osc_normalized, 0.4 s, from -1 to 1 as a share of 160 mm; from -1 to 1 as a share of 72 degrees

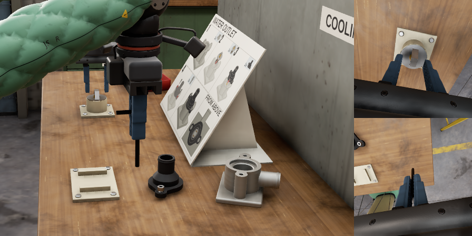R 533 -567 217, 0 0 -100, 1 -100 0, 6. L 559 123 72, 0 0 -100, -100 7 0, 40. Base. Camera 367 -1386 543, 25 90 -34, 97 -26 4

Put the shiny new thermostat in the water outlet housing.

[0.000, 0.000, 0.000, 0.000, 0.000, 0.000, 1.00, -0.001, -0.001, -0.033, 0.001, 0.002, -0.001, 1.00, 0.000, 0.000, 0.000]
